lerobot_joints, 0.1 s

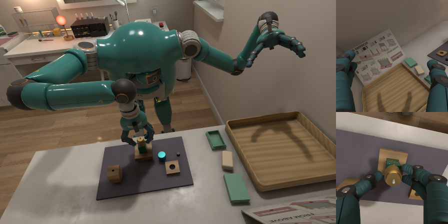R joints 113 52 -72 109 96 -89 -18, 452 -54 93, -2 4 -100, -18 98 4, 35, tips 0 -26 145, 12 25 147, -12 25 147. L joints 17 56 72 125 -81 79 -122, 407 437 334, 88 -41 -22, -47 -79 -40, 126, tips 0 75 145, 12 -74 147, -12 -74 147. Torso joints 377. Base. Camera 880 5 604, -74 10 -67, 18 98 -6
{"right_j1.pos": 112.5, "right_j2.pos": 51.8, "right_j3.pos": -72.3, "right_j4.pos": 109.1, "right_j5.pos": 96.2, "right_j6.pos": -88.7, "right_j7.pos": -17.8, "right_grip.pos": 27, "right_thumb_x.pos": 0.0, "right_thumb_y.pos": -26.5, "right_thumb_z.pos": 145.4, "right_index_x.pos": 11.5, "right_index_y.pos": 25.4, "right_index_z.pos": 146.9, "right_middle_x.pos": -11.5, "right_middle_y.pos": 25.2, "right_middle_z.pos": 146.6, "left_j1.pos": 17.2, "left_j2.pos": 56.2, "left_j3.pos": 72.4, "left_j4.pos": 125.3, "left_j5.pos": -80.5, "left_j6.pos": 79.0, "left_j7.pos": -121.6, "left_grip.pos": 100, "left_thumb_x.pos": 0.0, "left_thumb_y.pos": 75.2, "left_thumb_z.pos": 145.4, "left_index_x.pos": 11.5, "left_index_y.pos": -74.1, "left_index_z.pos": 146.5, "left_middle_x.pos": -11.5, "left_middle_y.pos": -74.1, "left_middle_z.pos": 146.5, "t1.pos": 377.1, "forward.pos": 0.0, "left.pos": 0.0, "turn_left.pos": 0.0}

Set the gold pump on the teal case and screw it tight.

{"right_j1.pos": 112.0, "right_j2.pos": 50.5, "right_j3.pos": -71.5, "right_j4.pos": 107.5, "right_j5.pos": 96.3, "right_j6.pos": -90.4, "right_j7.pos": -45.6, "right_grip.pos": 28, "right_thumb_x.pos": 0.0, "right_thumb_y.pos": -26.6, "right_thumb_z.pos": 145.4, "right_index_x.pos": 11.5, "right_index_y.pos": 25.3, "right_index_z.pos": 147.0, "right_middle_x.pos": -11.5, "right_middle_y.pos": 26.0, "right_middle_z.pos": 146.5, "left_j1.pos": 17.2, "left_j2.pos": 56.1, "left_j3.pos": 72.3, "left_j4.pos": 125.3, "left_j5.pos": -80.6, "left_j6.pos": 79.0, "left_j7.pos": -121.7, "left_grip.pos": 100, "left_thumb_x.pos": 0.0, "left_thumb_y.pos": 75.2, "left_thumb_z.pos": 145.4, "left_index_x.pos": 11.5, "left_index_y.pos": -74.1, "left_index_z.pos": 146.5, "left_middle_x.pos": -11.5, "left_middle_y.pos": -74.1, "left_middle_z.pos": 146.5, "t1.pos": 377.3, "forward.pos": 0.0, "left.pos": -0.1, "turn_left.pos": 0.0}
